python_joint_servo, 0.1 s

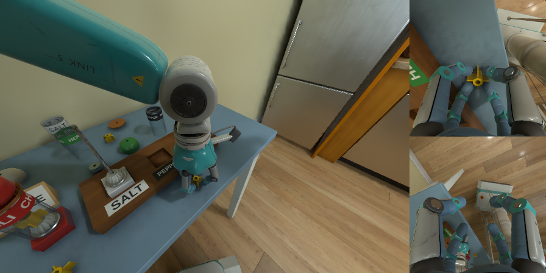R joints 77 110 -70 132 -71 84 76, 296 -414 1125, -1 0 -100, -80 59 1, 49, tips 0 -31 123, 32 0 123, 0 31 123, -32 0 123. L joints 81 9 -100 88 -102 64 -26, 330 -36 843, 0 0 -100, -56 -83 0, 24, tips 0 19 123, 20 0 123, 0 -19 123, -19 0 123. Torso joints 529. Base. Head -13 42. Camera 158 -18 1130, 73 -16 -67, -22 -98 0
right.servo_j([1.347, 1.913, -1.220, 2.296, -1.244, 1.471, 1.324])
right.gripper.move(0.049)
right.move_thumb(0.000, -0.031, 0.123)
right.move_index(0.032, 0.000, 0.123)
right.move_middle(0.000, 0.031, 0.123)
right.move_ring(-0.032, 0.000, 0.123)
left.servo_j([1.410, 0.149, -1.744, 1.528, -1.772, 1.122, -0.450])
left.gripper.move(0.024)
left.move_thumb(0.000, 0.019, 0.123)
left.move_index(0.020, 0.000, 0.123)
left.move_middle(0.000, -0.019, 0.123)
left.move_ring(-0.019, 0.000, 0.123)
torso.move(0.529)
base.move(0.000, 0.000, 0.000)
head.move(-0.221, 0.731)

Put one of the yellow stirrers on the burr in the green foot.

right.gripper.move(0.050)
right.move_middle(0.000, 0.032, 0.123)
left.gripper.move(0.015)
left.move_thumb(0.000, 0.014, 0.123)
left.move_index(0.015, 0.000, 0.123)
left.move_middle(0.000, -0.014, 0.123)
left.move_ring(-0.013, 0.000, 0.123)
head.move(-0.222, 0.729)
